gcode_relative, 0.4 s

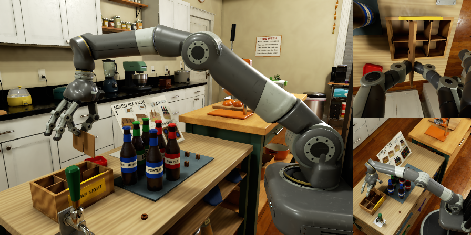R 786 -24 241, 11 11 -99, 41 90 14, 0, tips 0 -11 175, 30 95 176, 0 10 177, -30 95 176. Base. Camera 279 697 475, 22 -95 -23, -98 -22 -1

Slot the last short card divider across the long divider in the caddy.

G91 G1 X11.1 Y10.5 Z-52.1 A0.0 B3.4 C3.0 S0.5
